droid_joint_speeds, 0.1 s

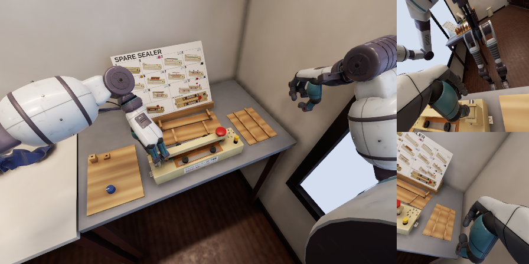R joints 10 43 38 129 46 -100 14, 471 -558 1080, 1 -1 -100, 97 -25 1, 10, tips 24 37 133, 26 80 136, 9 55 92. L joints 90 27 -84 95 112 -87 -89, 547 -38 977, 0 -3 -100, 91 41 -1, 24, tips 21 -36 153, 34 -80 155, 9 -80 155. Torso joints 525. Base. Head -24 48. Camera 153 -32 1498, 61 -27 -75, -41 -91 0

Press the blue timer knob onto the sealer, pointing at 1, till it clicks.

[-0.03, -0.02, -0.02, -0.01, -0.03, 0.02, -0.01, 0.92, 0.000, 0.000, 0.000, 0.000, 0.000, 0.000, 0.000, 0.000, 0.000, 0.11, 0.04, -0.22, -0.03, 0.07, -0.28, -0.69, 0.80, 0.000, 0.000, 0.000, 0.000, 0.000, 0.000, 0.000, 0.000, 0.000, 0.011, 0.000, 0.000, 0.00, 0.00, 0.00]
